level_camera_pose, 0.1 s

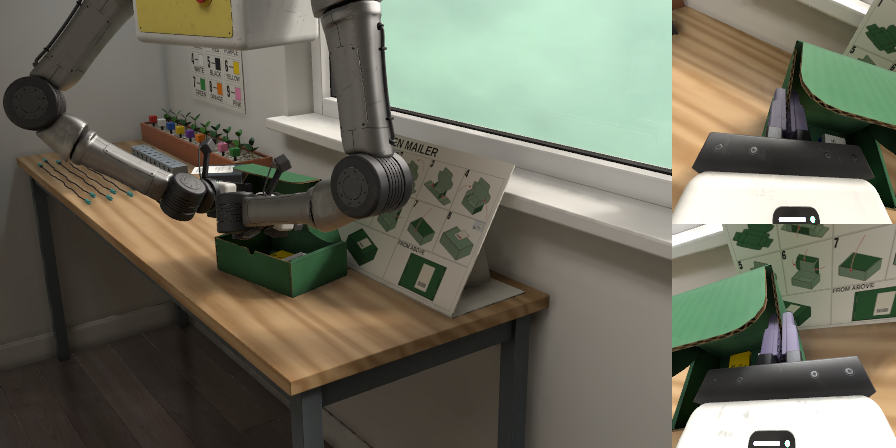R -68 480 1548, 76 19 63, 63 4 -77, 2. L -213 481 1690, 60 19 78, 80 -4 -60, 2. Base. Camera 1421, -1 31 95, 100 3 0
R483620637576519563563504423002 L447620673560519578580496440002 B500500500

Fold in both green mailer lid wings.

R480625634577497564564506423000 L444625670561498579579493439000
